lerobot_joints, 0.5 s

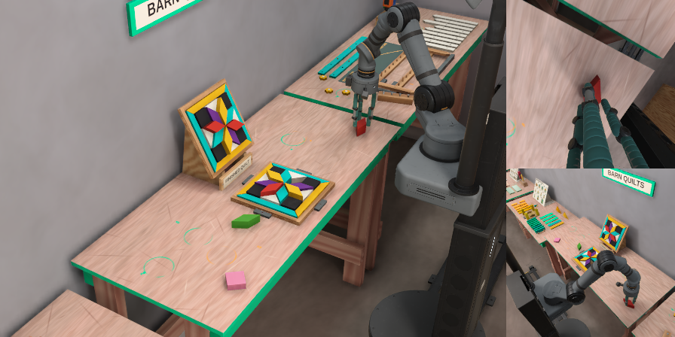R joints 53 -27 34 113 -9 37 -13, 464 -281 46, 1 0 -100, -38 -92 0, 44. Torso joints 765. Base. Camera -422 1917 1377, 44 -70 -55, -85 -53 0
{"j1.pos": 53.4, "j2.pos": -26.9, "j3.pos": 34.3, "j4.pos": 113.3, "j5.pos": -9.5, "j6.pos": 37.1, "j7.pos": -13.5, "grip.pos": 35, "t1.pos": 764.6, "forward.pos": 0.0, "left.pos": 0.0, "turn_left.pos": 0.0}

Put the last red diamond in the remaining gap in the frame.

{"j1.pos": 52.8, "j2.pos": -26.2, "j3.pos": 29.0, "j4.pos": 111.8, "j5.pos": -11.7, "j6.pos": 45.1, "j7.pos": -15.8, "grip.pos": 30, "t1.pos": 764.5, "forward.pos": 0.0, "left.pos": 0.0, "turn_left.pos": 0.0}
